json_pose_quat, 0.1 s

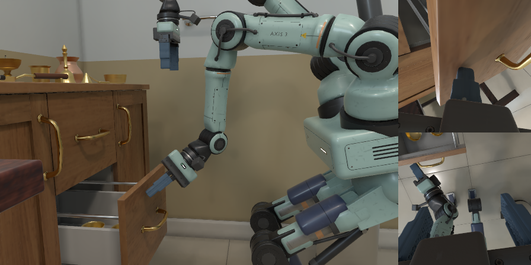R 419 -93 525, 0 0 -100, 0 -100 0, 94. L 433 99 183, 70 46 -55, -62 0 -79, 0. Camera 172 863 457, 16 -98 -14, -99 -16 -2
{"right": {"position": [0.419, -0.093, 0.525], "rotation": [0.000, -1.000, 0.000, -0.001], "gripper": 0.094}, "left": {"position": [0.433, 0.099, 0.183], "rotation": [0.450, -0.691, 0.545, -0.151], "gripper": 0.000}}

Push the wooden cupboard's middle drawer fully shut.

{"left": {"position": [0.495, 0.099, 0.183], "rotation": [0.450, -0.691, 0.545, -0.153]}}
